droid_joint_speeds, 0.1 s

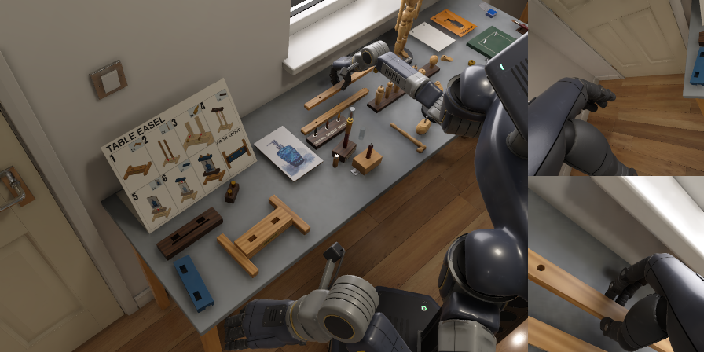R joints 91 49 -60 59 41 -51 -4, 382 -692 64, -2 -3 -100, 77 -64 1, 18, tips 15 29 124, 24 62 126, 6 63 125, -10 42 56, -22 41 51. L joints 81 89 -49 106 85 -96 22, 421 362 429, 0 0 -100, -100 0 0, 96, tips 15 12 123, 21 -106 124, 4 -106 125, -13 -107 122, -28 -104 102. Torso joints 627. Base. Camera 363 648 1268, 13 -59 -80, -98 -21 0

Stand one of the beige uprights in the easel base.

[0.08, -0.03, -0.18, 0.79, -0.36, -0.41, 0.09, 0.97, 0.000, 0.000, 0.000, 0.000, 0.000, 0.000, 0.000, 0.000, 0.000, 0.000, 0.000, 0.000, 0.000, 0.000, 0.000, 0.00, 0.00, 0.00, 0.01, 0.00, 0.00, 0.00, 0.00, 0.000, 0.000, 0.000, 0.000, 0.000, 0.000, 0.000, 0.000, 0.000, 0.000, 0.000, 0.000, 0.000, 0.000, 0.000, 0.001, 0.000, 0.000, 0.00]
